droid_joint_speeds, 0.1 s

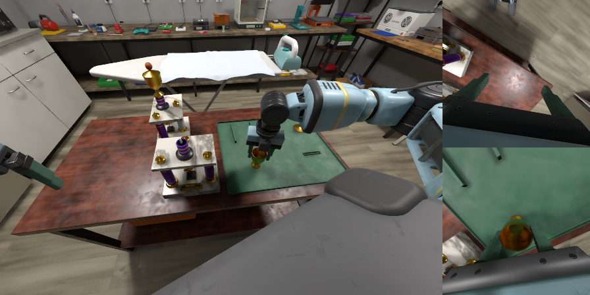R joints 117 64 -97 118 83 -82 -88, 450 -308 78, 1 -1 -100, -60 -80 0, 57. L joints 128 54 -79 111 -81 103 -122, 477 265 246, 0 0 -100, 0 100 0, 110. Torso joints 339. Base. Head -26 49. Camera 207 -34 516, 59 -28 -76, -44 -90 0

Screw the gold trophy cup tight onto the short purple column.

[0.31, -0.01, 0.30, 0.06, 0.40, -0.45, -0.01, 0.52, 0.00, 0.00, 0.00, -0.01, 0.00, 0.00, 0.00, 0.00, 0.000, 0.000, 0.000, 0.00, 0.00, 0.00]
